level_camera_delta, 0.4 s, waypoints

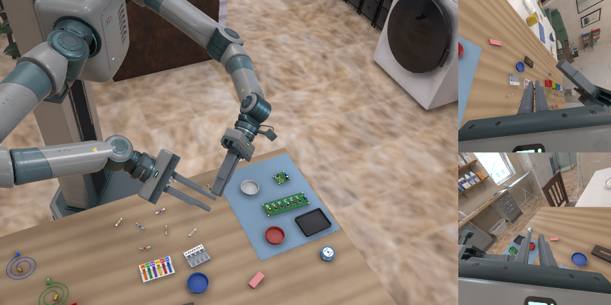R 2 939 664, 88 44 -20, -44 54 -72, 20. L 26 1000 746, -39 48 -79, -40 -86 -33, 6. Camera 1192, 4 75 66, 100 -6 0

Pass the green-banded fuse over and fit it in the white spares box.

R518527529524500533500 L544521479511458530501
